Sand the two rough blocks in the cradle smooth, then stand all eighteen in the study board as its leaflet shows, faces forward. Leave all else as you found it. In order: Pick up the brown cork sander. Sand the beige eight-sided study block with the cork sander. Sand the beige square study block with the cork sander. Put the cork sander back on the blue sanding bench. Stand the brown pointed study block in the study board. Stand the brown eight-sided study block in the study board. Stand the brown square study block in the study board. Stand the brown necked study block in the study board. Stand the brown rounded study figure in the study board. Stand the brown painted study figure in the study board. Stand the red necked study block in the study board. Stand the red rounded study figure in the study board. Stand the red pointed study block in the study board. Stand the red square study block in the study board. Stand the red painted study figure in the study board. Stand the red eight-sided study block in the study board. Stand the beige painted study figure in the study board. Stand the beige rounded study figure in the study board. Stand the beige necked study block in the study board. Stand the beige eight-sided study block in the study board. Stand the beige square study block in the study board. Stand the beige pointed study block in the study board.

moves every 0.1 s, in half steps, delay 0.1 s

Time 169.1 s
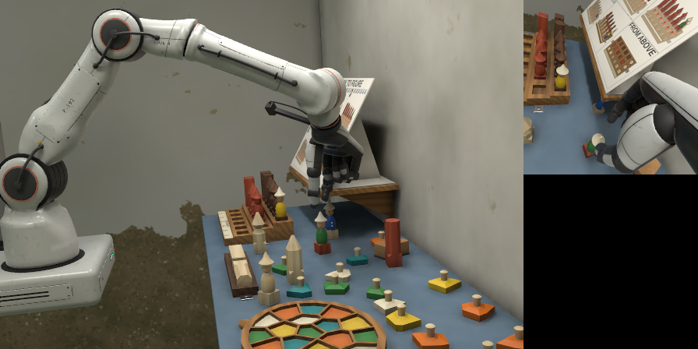C510 R528570595483598509545500589024t521535676i521599678m509561605r486557594l470555584e431473560

hold
hold
R498498502
hold
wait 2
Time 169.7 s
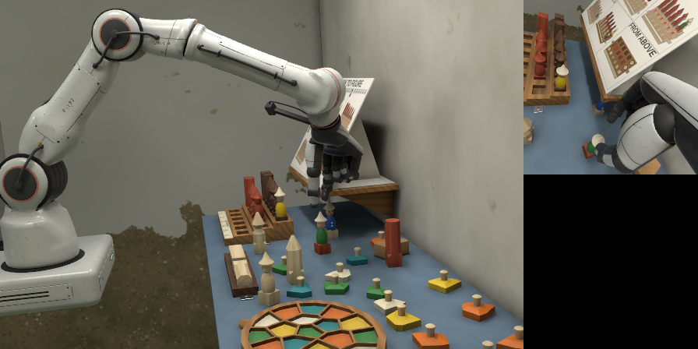C510 R528570595483598509545500589024t521535676i521599678m509561605r486557594l470555584e431473560

R496516498500498500500
R496536496
R498550498500498500500
R498554498
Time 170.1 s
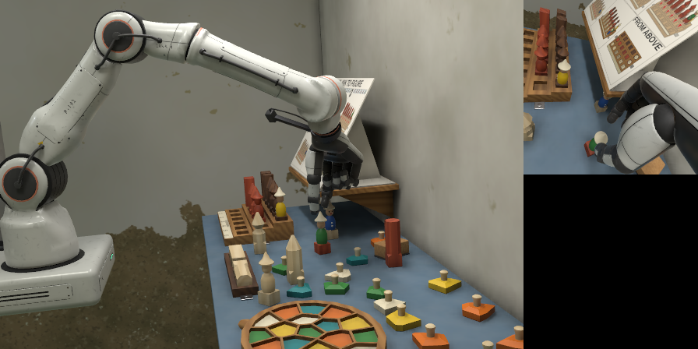C510 R528577595482598508544500590024t521535676i521599678m509561605r486557594l470555584e433475560

R498554500
R498552498
R498544498
R498534498
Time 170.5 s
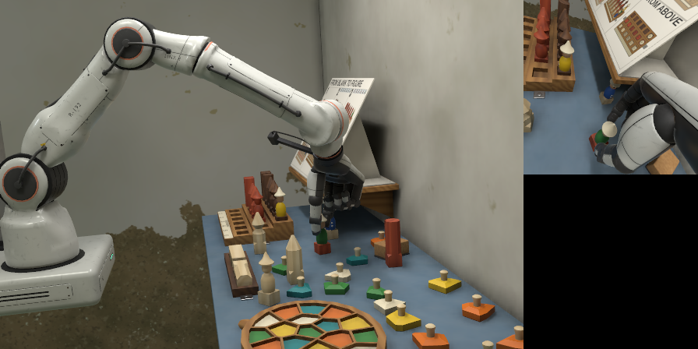C510 R528590595482598508544500590024t521535676i521599678m509561605r486557594l470555584e437479560

R498516500
hold
R498498500
hold
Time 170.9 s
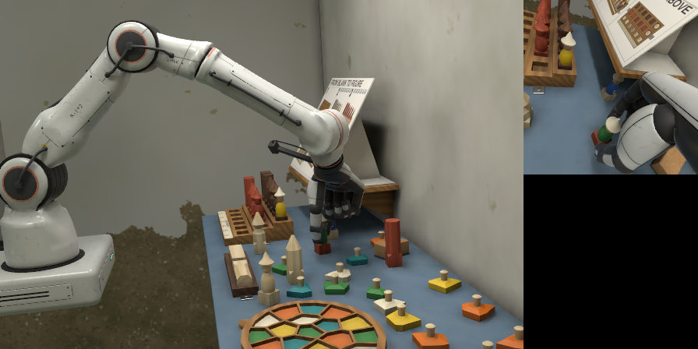C510 R528591595483598508544500590024t521535676i521599678m509561605r486557594l470555584e438479560

Rt500502500i500497500
Rt500508500i500491500
Rt500511500i501488500
Rt500511500i501488500
Rt500503500i500494500
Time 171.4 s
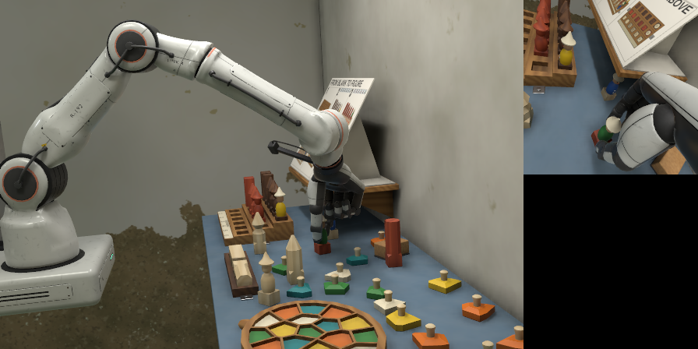C510 R528591595483598508544500590012t521543676i522590678m509562605r486557594l470555584e438479560

Ri500497499
Rt501505498i501492497m500500497r499501497l500501498
Rt501511497i502488496m500499495r500500496l501500496
Rt501513496i502488496r500500496l501501496
